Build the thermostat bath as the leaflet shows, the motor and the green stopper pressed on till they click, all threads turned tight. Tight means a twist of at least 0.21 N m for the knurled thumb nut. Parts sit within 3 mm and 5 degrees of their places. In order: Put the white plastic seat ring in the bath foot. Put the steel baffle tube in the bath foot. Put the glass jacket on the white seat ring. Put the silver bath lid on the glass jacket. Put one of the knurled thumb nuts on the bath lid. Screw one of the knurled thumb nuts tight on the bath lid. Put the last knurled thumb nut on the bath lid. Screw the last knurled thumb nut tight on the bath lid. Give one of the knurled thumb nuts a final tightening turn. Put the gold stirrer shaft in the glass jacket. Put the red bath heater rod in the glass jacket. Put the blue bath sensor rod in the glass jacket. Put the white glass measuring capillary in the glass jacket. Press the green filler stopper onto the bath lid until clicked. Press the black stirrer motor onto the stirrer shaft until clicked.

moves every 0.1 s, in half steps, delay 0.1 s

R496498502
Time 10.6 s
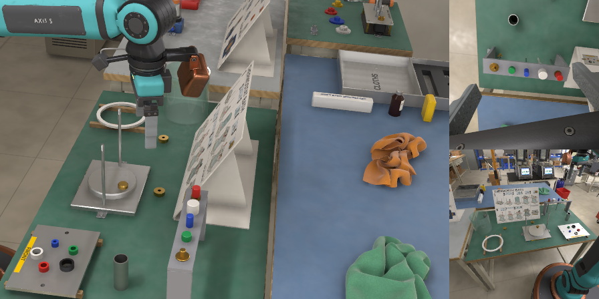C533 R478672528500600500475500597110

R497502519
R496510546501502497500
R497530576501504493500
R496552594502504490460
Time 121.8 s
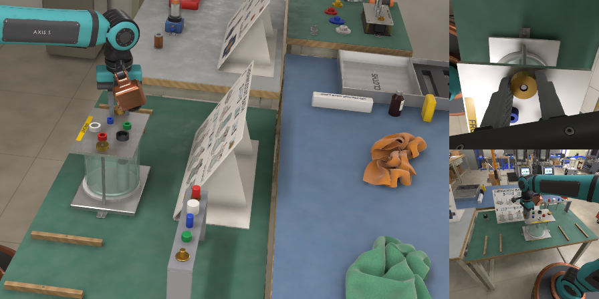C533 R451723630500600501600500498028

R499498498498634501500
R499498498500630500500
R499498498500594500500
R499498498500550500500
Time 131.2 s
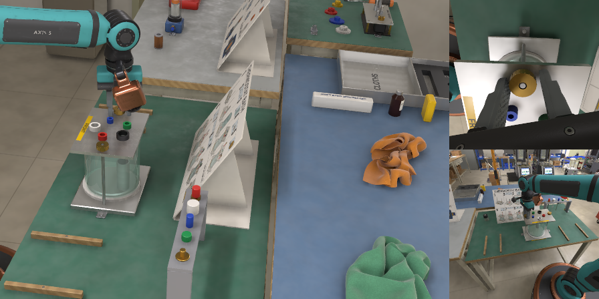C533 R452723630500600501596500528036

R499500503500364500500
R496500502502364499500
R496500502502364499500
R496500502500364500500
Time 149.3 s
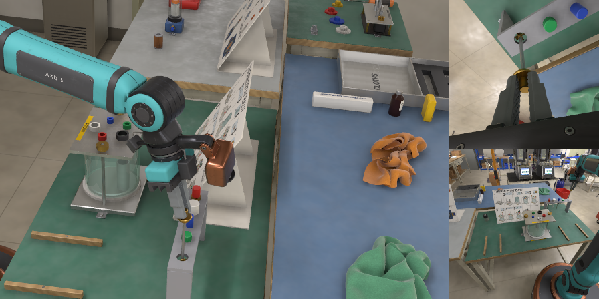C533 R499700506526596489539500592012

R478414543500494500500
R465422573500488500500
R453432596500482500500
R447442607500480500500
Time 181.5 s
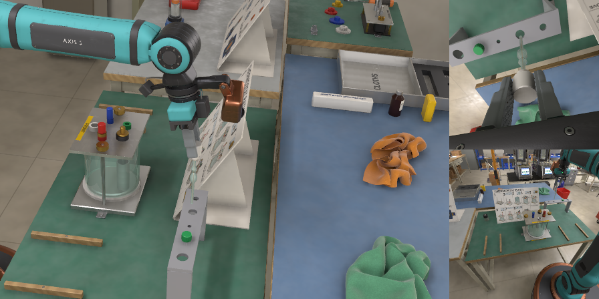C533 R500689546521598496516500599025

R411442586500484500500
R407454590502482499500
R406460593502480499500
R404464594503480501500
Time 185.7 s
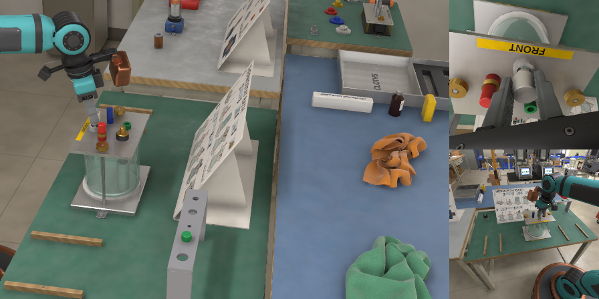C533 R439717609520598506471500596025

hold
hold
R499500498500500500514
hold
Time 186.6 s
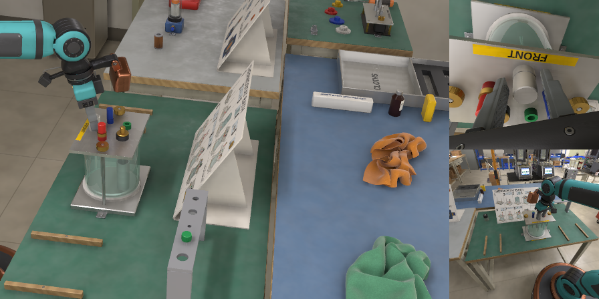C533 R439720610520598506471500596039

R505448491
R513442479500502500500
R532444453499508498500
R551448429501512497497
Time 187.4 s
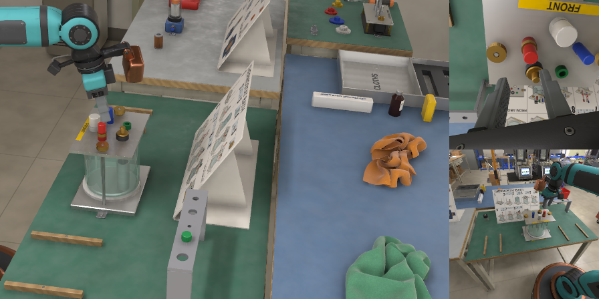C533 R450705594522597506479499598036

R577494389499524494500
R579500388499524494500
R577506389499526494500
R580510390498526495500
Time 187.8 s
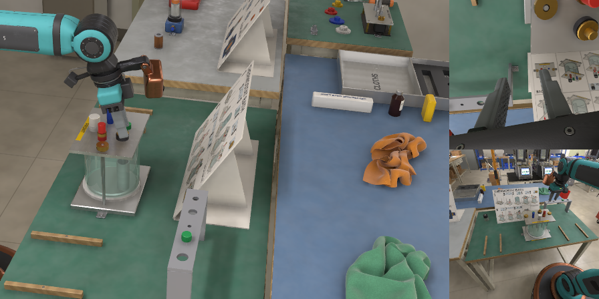C533 R463703574525597503493499600036

R577516389498526495500
R577520389498524495500
R576524391498524495500
R574528392498524495500
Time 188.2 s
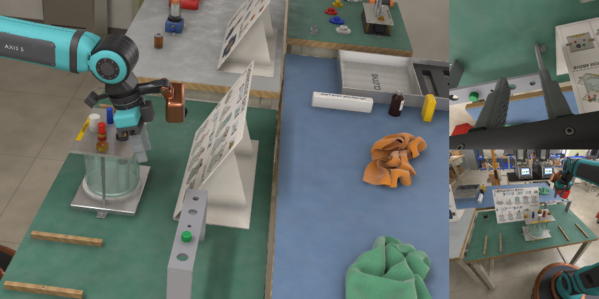C533 R477706554528596498508499600036

R575534394498524495500
R573540395498522495500
R570548401498520495500
R564550408498518495500
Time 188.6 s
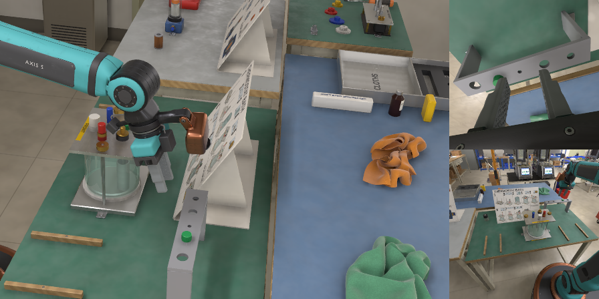C533 R490712535529595494522499597036

R551548427497514497500
R535542447497508497500
R520526471
R508510488499502498500
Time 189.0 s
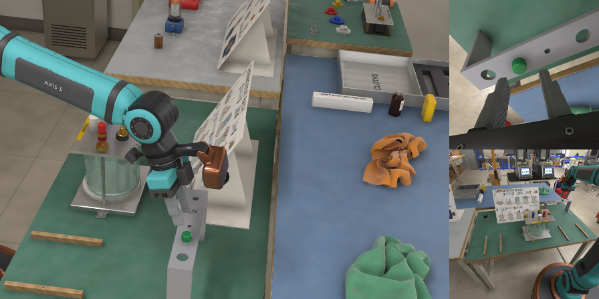C533 R500721520531595490531500595036

hold
hold
hold
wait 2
R497498503
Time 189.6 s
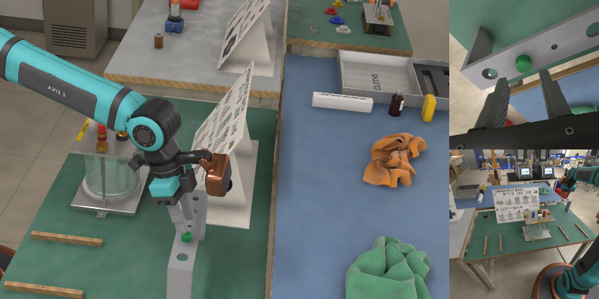C533 R501722519531595490532500595036

hold
hold
hold
R497514503
R495532504
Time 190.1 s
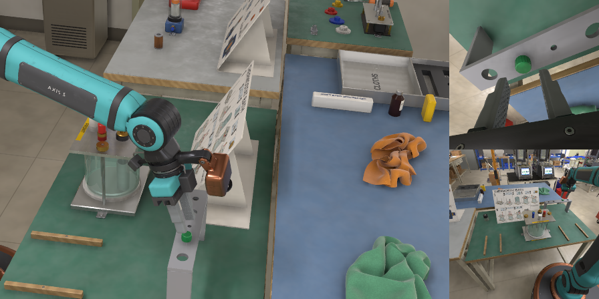C533 R501723520531595490532500595036

R497544503
R498540501
R496526502
hold
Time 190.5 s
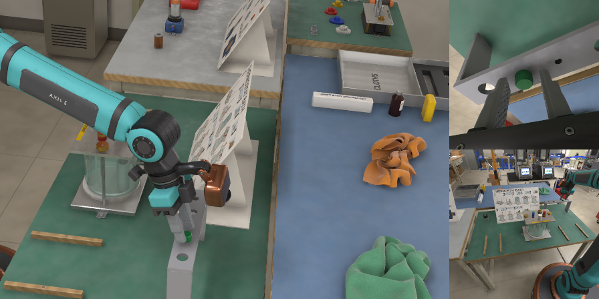C533 R500730520531595490532500595036

R496500502
R498498501499500498473
hold
hold
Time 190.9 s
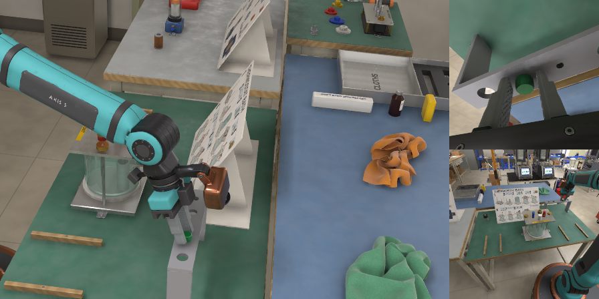C533 R500731520531594490532500595020

hold
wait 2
R498480501
R496462506
R485442526500496500500
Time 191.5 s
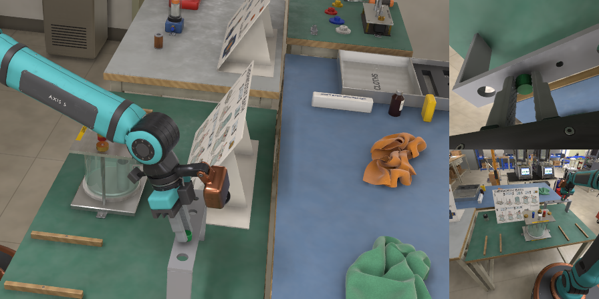C533 R500729520532594489532500595019

R474432553500492500500
R459430580500488500500
R450434599500486500500
R446442610500484500500
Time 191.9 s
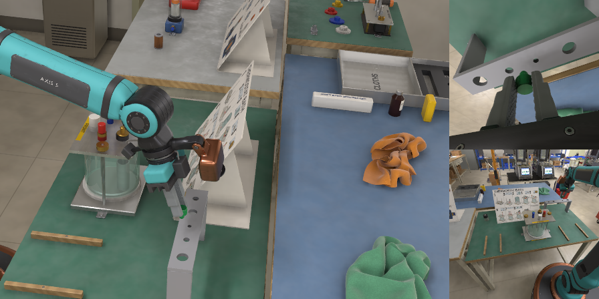C533 R496718530532594491527500596019

R443450613500484500500
R442456616500482500500
R441460618503480501500
R442464620503480501500
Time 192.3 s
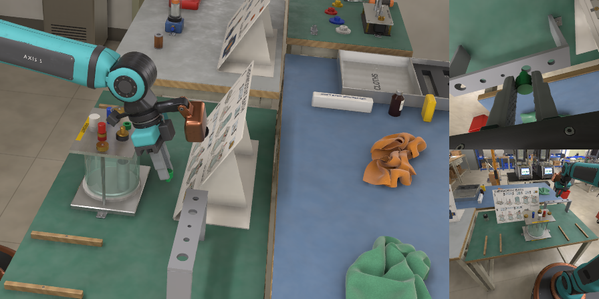C533 R486709552533594494515501599019

R440470621503480501500
R440476621502480499500
R438480622502478499500
R439486624503478501500
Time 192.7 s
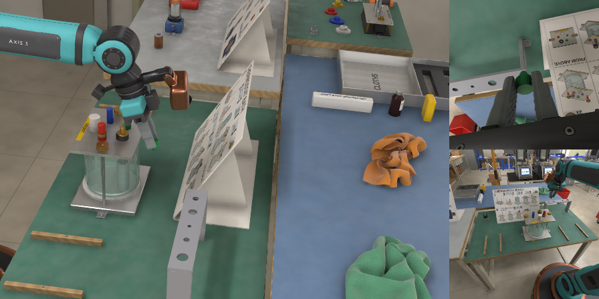C533 R477705571533594497505501600019

R439490624503480501500
R441500623503480501500
R440506621503482501500
R441520618503484501500
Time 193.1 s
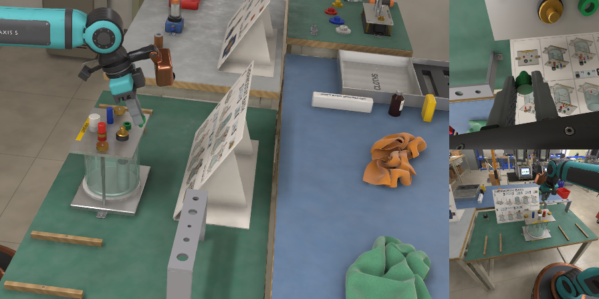C533 R467704593533594501493501600019

R444530610503486501500
R454536588503488501500
R467536563
R481524537502494499500
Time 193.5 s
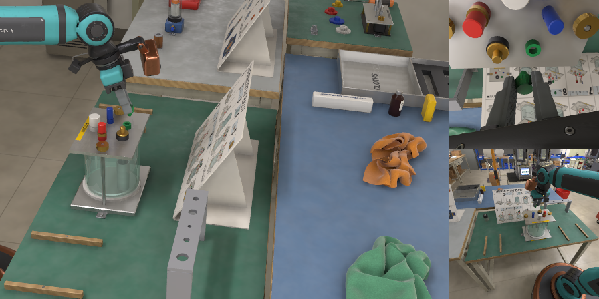C533 R459709611533594504485501599019

hold
R497502503500498500500
hold
hold
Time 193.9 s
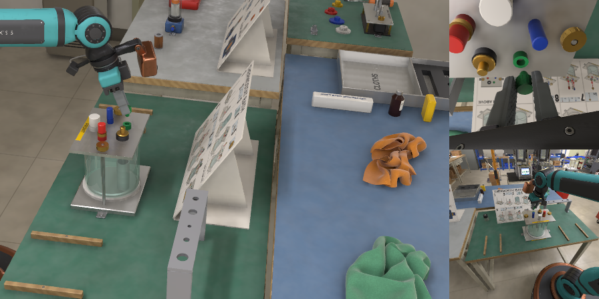C533 R458711614533594505483500599019

hold
R497498499
hold
R497498497
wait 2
R499498498
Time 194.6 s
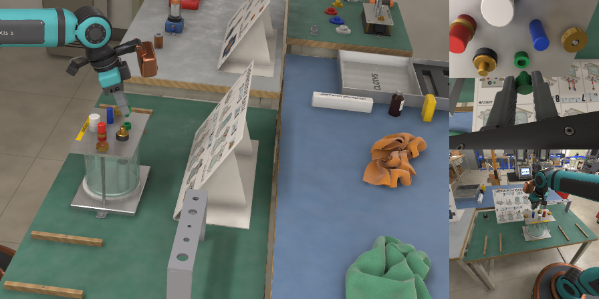C533 R458711614533594505483500599019

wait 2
R499512498500502500500
R499524498
R500532500502502499500
R500530500
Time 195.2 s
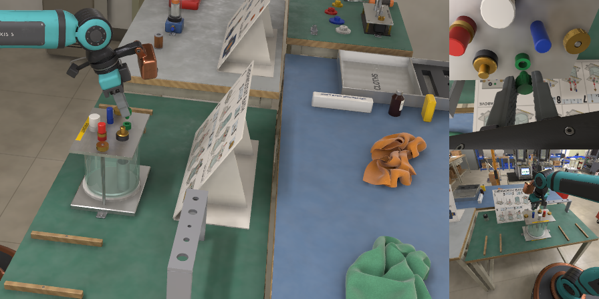C533 R458713614533594505483500599019

R499528498
R497526499
R500526500
R500526500
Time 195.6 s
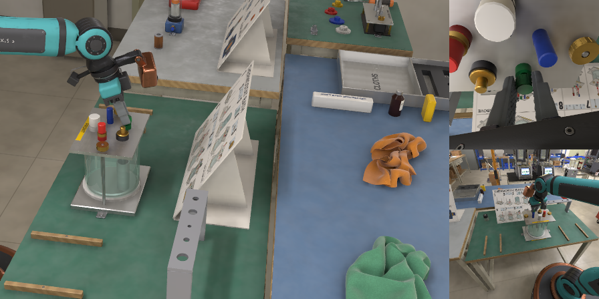C533 R458719614533594506484500599019

R500524500
R500524500
hold
hold
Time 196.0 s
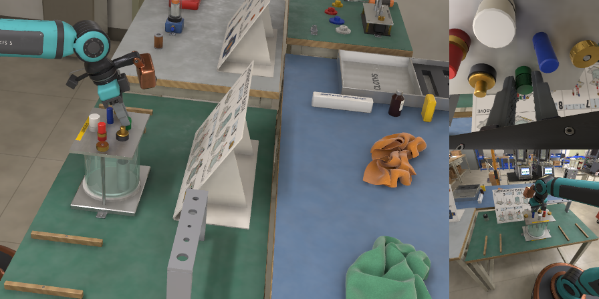C533 R458719614535593506484500599019

R500514500
R500506500
R500500500
R500494500
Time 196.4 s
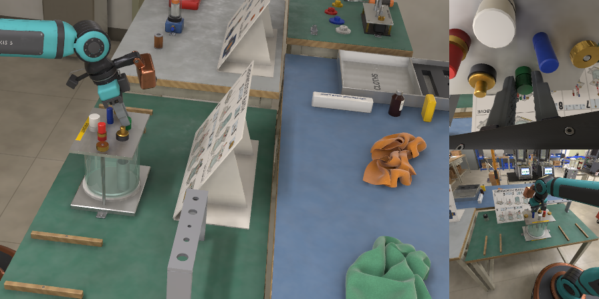C533 R458719614534594506484500599019

R500492500
hold
hold
R500492500500500500514
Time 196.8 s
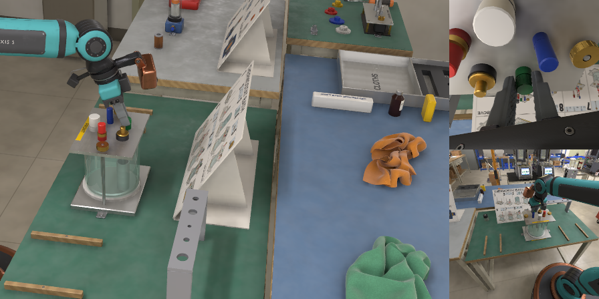C533 R458719614533594506484500599019

hold
hold
hold
R499494498
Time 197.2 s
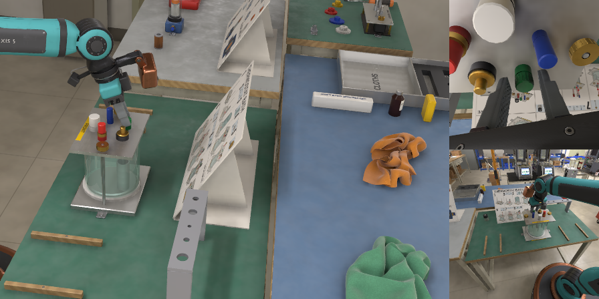C533 R458719614533594506484500599033

R499482498
R501466502
R510450517500498500500
R524444540500496500500
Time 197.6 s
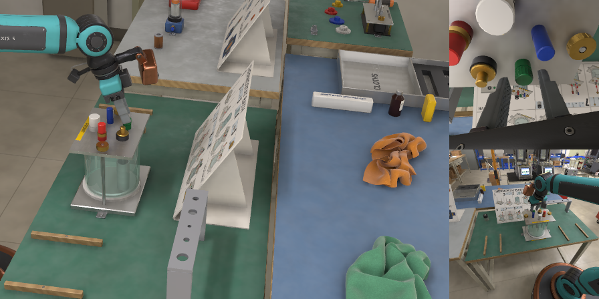C533 R458715614533594506484500599033

R544456568500494500500
R558472590499492498526
R567490606499488498500
R571502610502488499500
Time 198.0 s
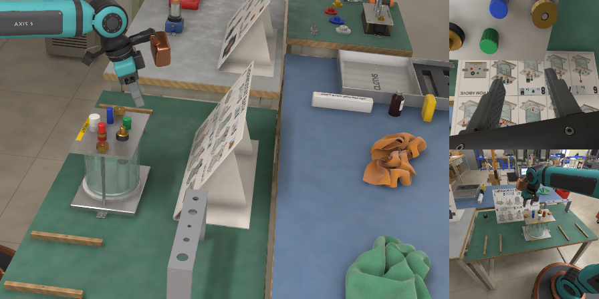C533 R468708628533594506479501598059

R571510610502488499500
R571516609502488499500
R569520609501486497500
R569524609502484499500
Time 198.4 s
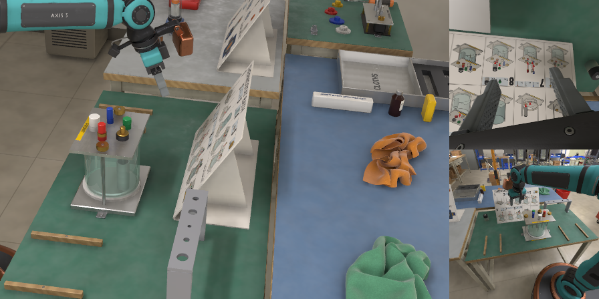C533 R480710645532594509473501596059

R570526607502484499500
R570528607504486498500
R569532605503486497500
R569534605501486497500
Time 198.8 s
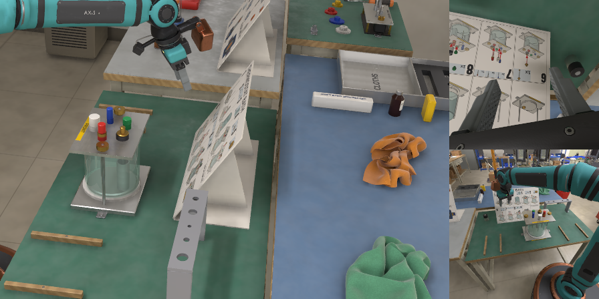C533 R493715664532594512464500593059

R568538603502486499500
R568542603502486499500
R567546599502486499500
R565550600501486497500
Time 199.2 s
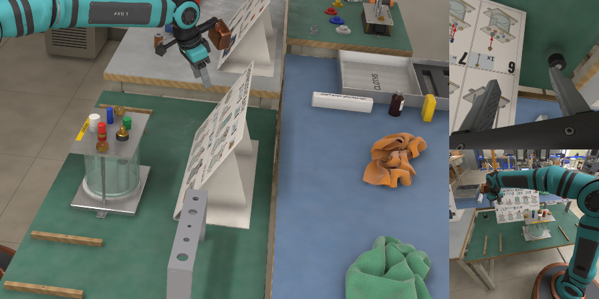C533 R506723683531594515456500590059

R563556597502486499500
R561562593504488498500
R556570585504490498500
R549576575502490499500
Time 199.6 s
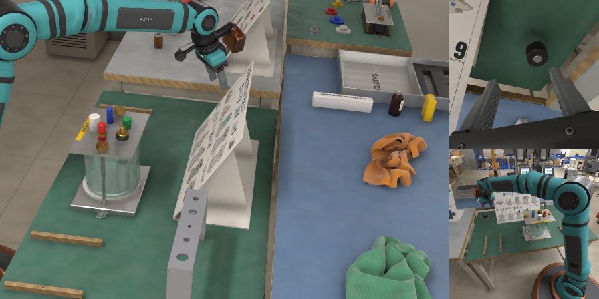C533 R518733700530594518449500586059

R534572552
R520560530502494499500
R507534510
R501512502
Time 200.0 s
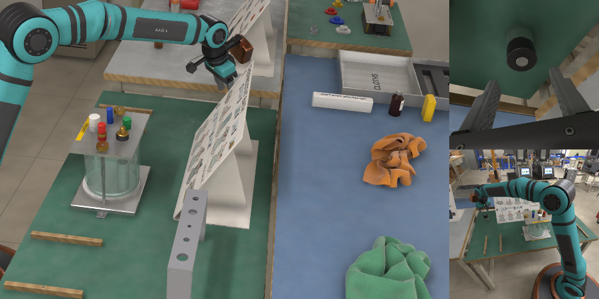C533 R524747709529594520445500584059

hold
hold
R499498498
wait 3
R500496496
hold
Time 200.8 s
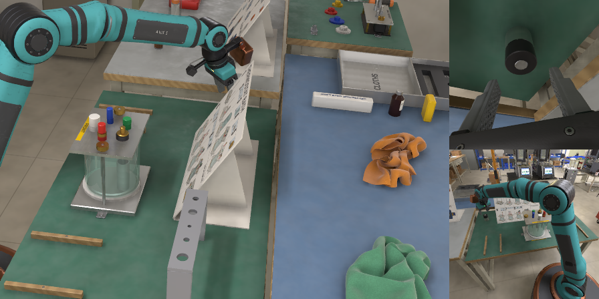C533 R524747709530593520445500584059

hold
hold
R497514499499500498500
R498530501
R498544501
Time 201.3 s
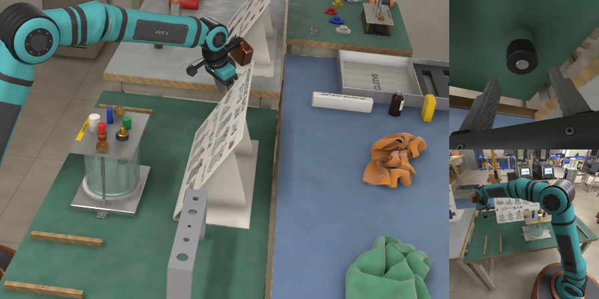C533 R524748709530593520445500584059

R499546498
R498544496
R498536496
R499524498
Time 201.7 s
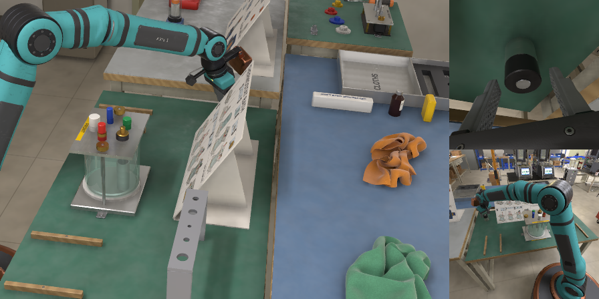C533 R524756709530593520445500584059

R499508498
R499498498500498500500
R499496498500498500470
R499496498
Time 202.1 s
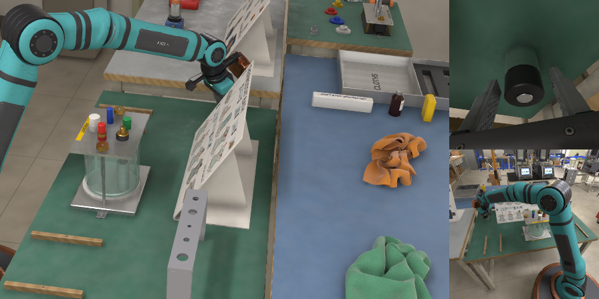C533 R524759709530593520445500583059

hold
hold
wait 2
R497478497
R494456492500502500500
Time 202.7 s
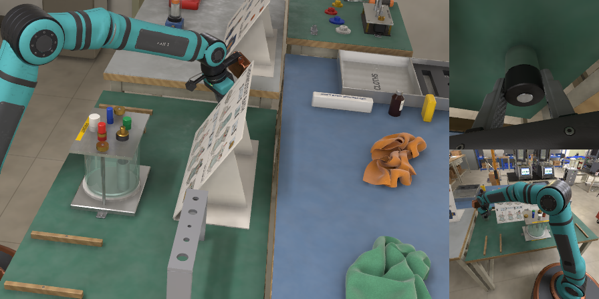C533 R524759709530593520444500583040

R486426478
R478406460500504500500
R468396442500506500500
R460394430500506500500
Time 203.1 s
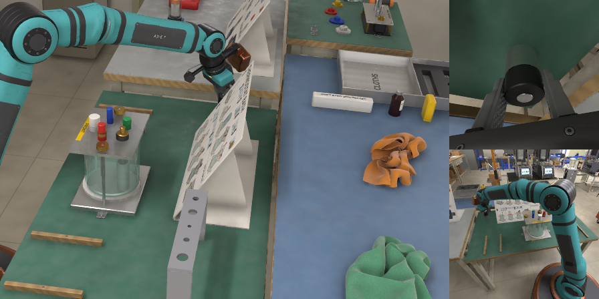C533 R522749706530593519445500584040

R454398422500508500500
R452402416500508500500
R449408411500508500500
R445416406498508501500
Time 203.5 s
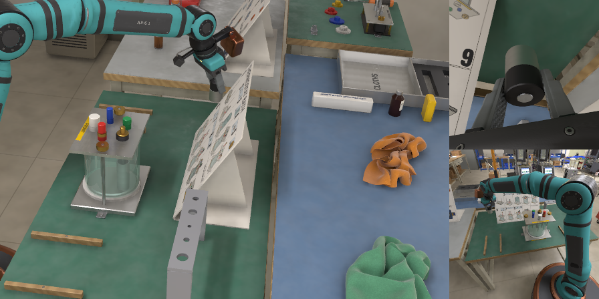C533 R515732694531593518449500586040

R443422403500508500500
R441426402500510500500
R441430397500510500500
R439436394498510501500
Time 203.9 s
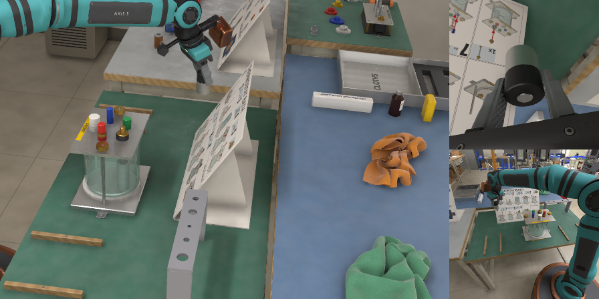C533 R503716675532593517454500589040

R438440392498510501500
R436446391498510501500
R436450391500510500500
R435454389500510500500
